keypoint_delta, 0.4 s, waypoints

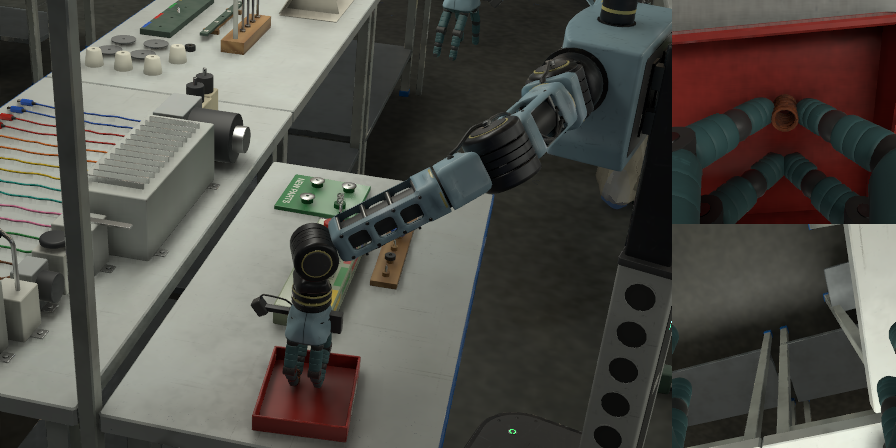R 303 696 2149, 0 100 0, -48 0 -88, 112, tips 19 -66 131, 19 66 131, -19 66 131, -19 -66 131. L 10 959 1287, 0 100 0, 22 0 97, 10, tips 18 13 130, 19 -13 130, -19 -6 131, -19 6 131. Base. Camera 981, 3 47 88, 100 -6 0

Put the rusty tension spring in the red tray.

R500500500499500500499500500 L500500500502501505500501496t500502500i500498500m500498500r500502500 B500500500
